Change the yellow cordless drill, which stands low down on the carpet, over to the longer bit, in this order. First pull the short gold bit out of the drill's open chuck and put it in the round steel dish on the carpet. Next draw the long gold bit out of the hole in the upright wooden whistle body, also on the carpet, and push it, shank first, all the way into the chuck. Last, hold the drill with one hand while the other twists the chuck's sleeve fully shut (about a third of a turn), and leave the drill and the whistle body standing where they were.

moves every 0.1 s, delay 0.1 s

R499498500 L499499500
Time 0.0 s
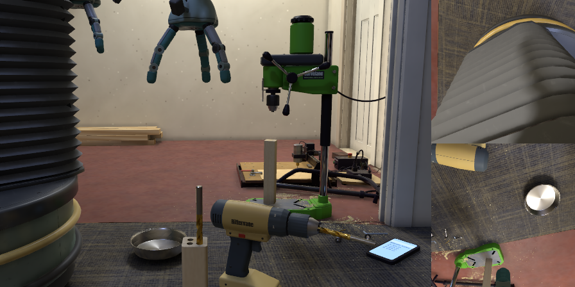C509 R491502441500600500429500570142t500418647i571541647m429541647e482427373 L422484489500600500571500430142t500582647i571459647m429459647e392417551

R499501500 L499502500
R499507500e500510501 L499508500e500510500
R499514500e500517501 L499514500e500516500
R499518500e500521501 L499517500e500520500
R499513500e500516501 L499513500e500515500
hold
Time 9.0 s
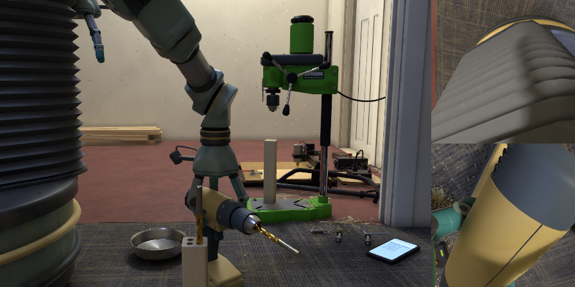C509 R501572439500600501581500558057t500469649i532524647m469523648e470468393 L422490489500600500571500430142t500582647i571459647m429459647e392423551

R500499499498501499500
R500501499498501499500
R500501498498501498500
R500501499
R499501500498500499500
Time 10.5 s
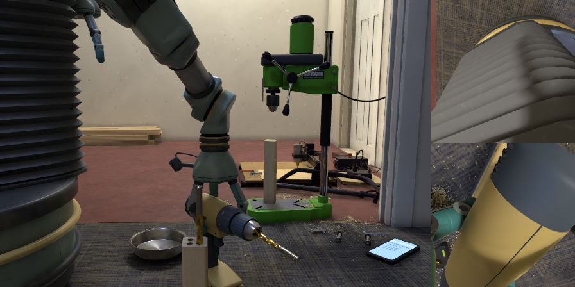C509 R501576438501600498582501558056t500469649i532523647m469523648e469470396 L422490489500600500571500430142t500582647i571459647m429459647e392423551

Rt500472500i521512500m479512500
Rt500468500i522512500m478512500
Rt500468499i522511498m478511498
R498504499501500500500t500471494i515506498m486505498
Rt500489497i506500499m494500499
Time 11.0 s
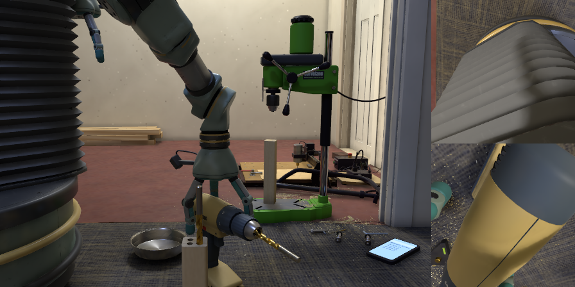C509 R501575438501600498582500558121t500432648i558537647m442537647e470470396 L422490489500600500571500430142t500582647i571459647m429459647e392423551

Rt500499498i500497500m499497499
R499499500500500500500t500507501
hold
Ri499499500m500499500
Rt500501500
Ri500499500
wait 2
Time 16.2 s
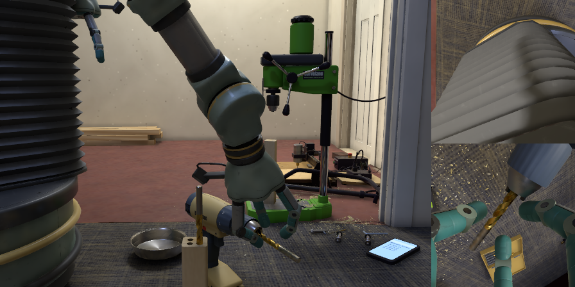C509 R523568404527591531575460553035t500474647i522513647m478513647e465460368 L422490489500600500571500430142t500582647i571459647m429459647e392423551

R502507503
R501503502
hold
hold
R499498500
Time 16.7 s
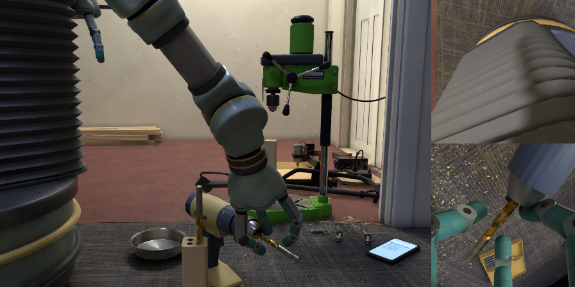C509 R524570405528591531575460553035t500474647i522513647m478513647e465463371 L422490489500600500571500430142t500582647i571459647m429459647e392423551

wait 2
Rt500505500i496497500m505497500
hold
Rt500505500i496497500m505497500
Rt500505500i495497500m505497500
Rt500505500i495497500m505497500
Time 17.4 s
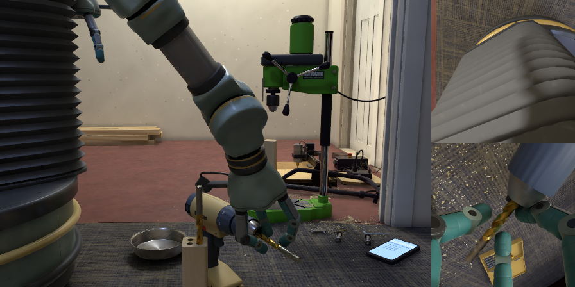C509 R524570405528591531575460553024t500480647i517510647m483510647e465463371 L422490489500600500571500430142t500582647i571459647m429459647e392423551

Rt500505500i495497500m505497500
Rt500505500i495497500m505497500
Rt500505500i495497500m505497500
Rt500500499i495496499m506497499
Ri494496499m501499499
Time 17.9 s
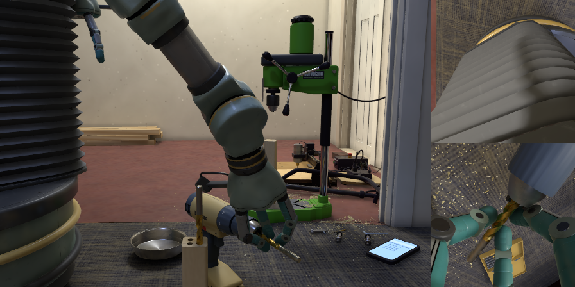C509 R524570405528591531575460553012t500485648i512508648m489507648e465463371 L422490489500600500571500430142t500582647i571459647m429459647e392423551

Rt500500499i494496499
Ri495496499
Ri498498498m502499499
Rt500509496i490493493m511494494
Rt500516492i482488486m519489488
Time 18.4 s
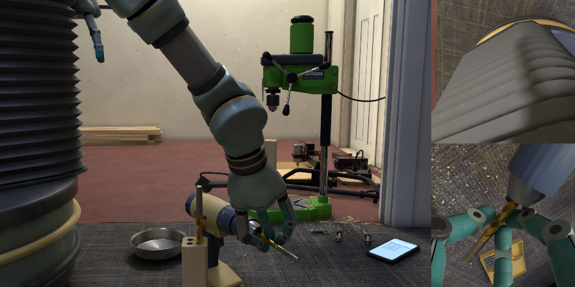C509 R524570405528591531575460553006t500484647i506505646m492505646e465463371 L422490489500600500571500430142t500582647i571459647m429459647e392423551

Rt500520489i478485482m522487484
R500498499
R502498496i479487484
R504498493
R507498488t500508496i485493491m514495492
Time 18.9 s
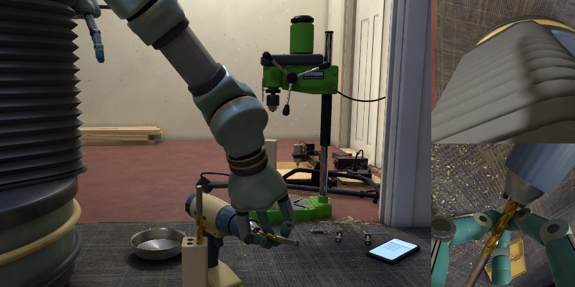C509 R525570404528591531575460553000t500491644i504501644m494501644e464463371 L422490489500600500571500430142t500582647i571459647m429459647e392423551

R509499486t500494503i499501502m501502503
R510499485
R510498485m503501502
R510498485t500506498i491496495m508497495
R509495485t500514493i482491487m517492487
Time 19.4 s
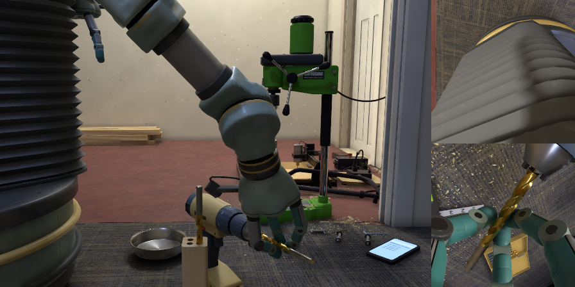C509 R528571399528591531575460553003t500485647i506503648m493502648e463466373 L422490489500600500571500430142t500582647i571459647m429459647e392423551

R508492486t500519489i476487480m523488480
R507485488m522490483
R506476491t500513493i480490485m519492486
R503468494i480491486m519492487
R501462497e509462469
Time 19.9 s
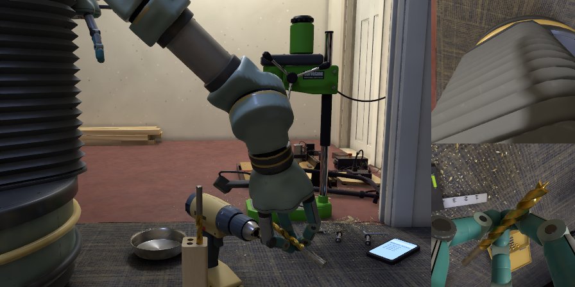C509 R532566394528591531575460553000t500490644i505500645m494500645e464465373 L422490489500600500571500430142t500582647i571459647m429459647e392423551

R499463499
R498467500
R498477500
R498486500
hold
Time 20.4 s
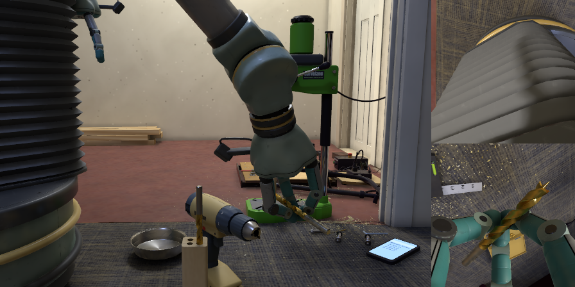C509 R532554394528591530575460553000t500490644i505501646m494500645e467450362 L422490489500600500571500430142t500582647i571459647m429459647e392423551

hold
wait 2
R500497501500500499500
R500496501
R500495503498500498500
R501494504497500497500
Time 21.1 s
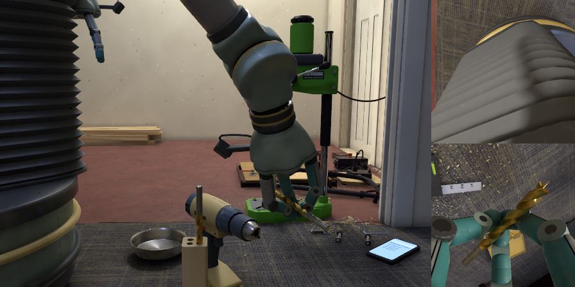C509 R532553394528591530574459553000t500490644i505501646m494500645e468449361 L422490489500600500571500430142t500582647i571459647m429459647e392423551

R501492506495500496500
R501490507494500495500
R500489510493500494500
R499488514493500494500e510485503
R497488520494499494500e507491503
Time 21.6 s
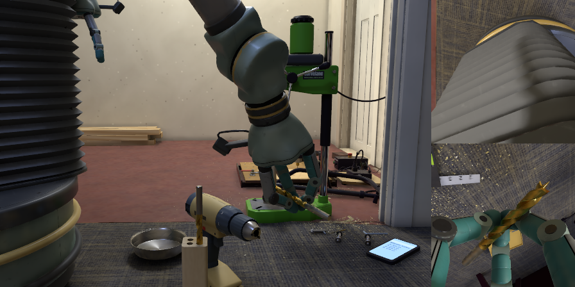C509 R533551396534591523572459556000t500490644i505501646m494500645e471443362 L422490489500600500571500430142t500582647i571459647m429459647e392423551

R496488526495497494500
R493489532496496495500
R490491539497495496500
R487493545498494497500
R485494550498493498500
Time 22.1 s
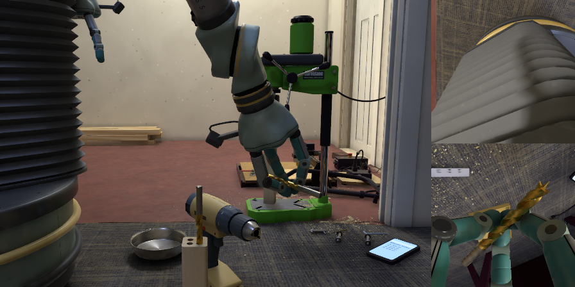C509 R530547408539590519566458562000t500490644i505501646m494500645e472444363 L422490489500600500571500430142t500582647i571459647m429459647e392423551

R482495554499492499500
R480496555500491499500
R478498555500491500500
R476500554500491500500
R474503553500491500500
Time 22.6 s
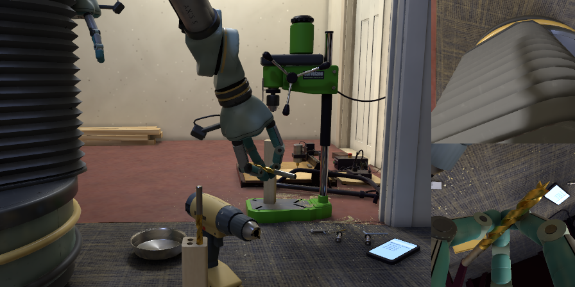C509 R523546429538590523558458570000t500490644i505501646m494500645e472451369 L422490489500600500571500430142t500582647i571459647m429459647e392423551

R472505552500491500500
R469508550500491500500
R466510548500491500500
R465511547500491499500
R464512547500491499500
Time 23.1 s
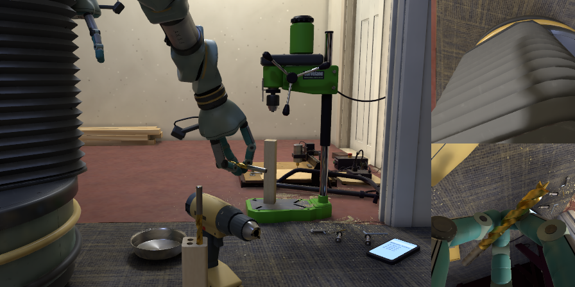C509 R510550450534590527549458576000t500490644i505501646m494500645e470461378 L422490489500600500571500430142t500582647i571459647m429459647e392423551

R464513546500491500500
R464514545500492500500e492525530
R464516542500492500500e491524530
R464518540500492500500
R464519538500492500500
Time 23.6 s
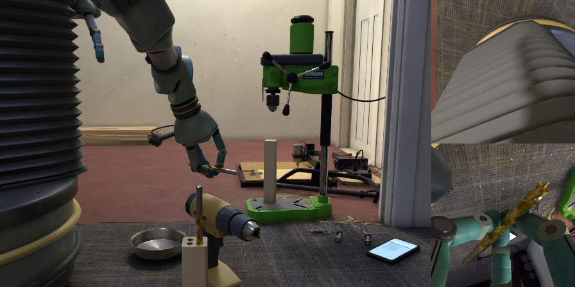C509 R496556468531590531540458582000t500490644i505501646m494500645e466471389 L422490489500600500571500430142t500582647i571459647m429459647e392423551

R464521537500493500500
R465523534500493499500
R465526532500494500500
R466527530500494500500
R466527529500494500500
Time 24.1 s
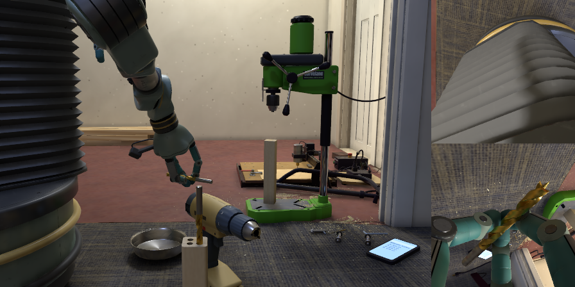C509 R483565481528590534532458585000t500490644i505501646m494500645e461479399 L422490489500600500571500430142t500582647i571459647m429459647e392423551

R467528527501494500500t500513493i479490485m520491486
R469528525
R471529523500496500500
R474529520t500515491i477489482m522490483
R478527517500498499500
